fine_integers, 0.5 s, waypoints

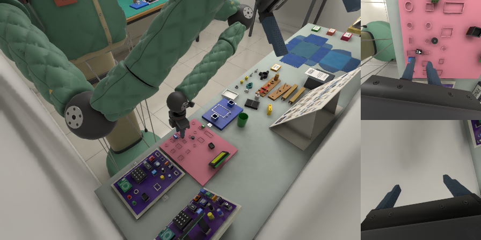R 862 150 1493, 78 -27 -57, -58 4 -81, 110. L 488 144 859, 0 0 -100, 99 -12 1, 29. Camera 982 -190 1649, -53 37 -76, 62 78 -6
86217,15030,149308,-15498,18652,-10853,11000,48838,14424,85925,23457,20821,33,2949

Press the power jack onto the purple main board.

86313,15040,149240,-15507,18653,-10845,11000,48145,15881,83670,23554,20825,-4,2949
